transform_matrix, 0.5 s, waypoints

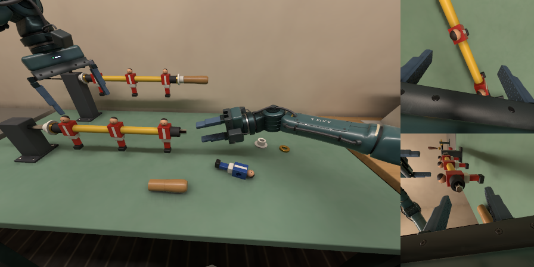R 521 24 112, -1 97 -25, 28 -24 -93, 57. L 500 350 219, 5 -21 -98, -80 58 -17, 110. Base. Head 4 33. Camera 118 6 372, 83 5 -55, 7 -100 0
right matrix: 0.959 0.284 -0.015 0.521 0.085 -0.236 0.968 0.024 0.271 -0.929 -0.250 0.112; gripper: 0.057
left matrix: -0.599 -0.799 0.050 0.500 -0.788 0.577 -0.215 0.350 0.143 -0.168 -0.975 0.219; gripper: 0.110
base: 0.000 0.000 0.000
head: 0.065 0.580

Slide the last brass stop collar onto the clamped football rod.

right matrix: 0.941 0.337 -0.036 0.552 0.272 -0.686 0.675 -0.106 0.202 -0.645 -0.737 0.090
left matrix: -0.599 -0.799 0.050 0.500 -0.788 0.577 -0.214 0.350 0.143 -0.168 -0.975 0.219
head: 0.065 0.578
